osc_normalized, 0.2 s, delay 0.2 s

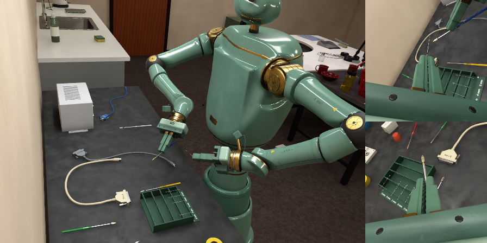R 405 90 160, 60 58 -55, 63 -77 -12, 3. L 345 252 229, 69 -67 -27, -58 -28 -77, 0. Camera 760 968 816, -38 -79 -49, -92 37 11

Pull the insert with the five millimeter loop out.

[0.099, -0.024, -0.125, -0.057, 0.000, -0.223, 1.00, 0.000, 0.009, -0.078, -0.105, 0.093, 0.167, 1.00]
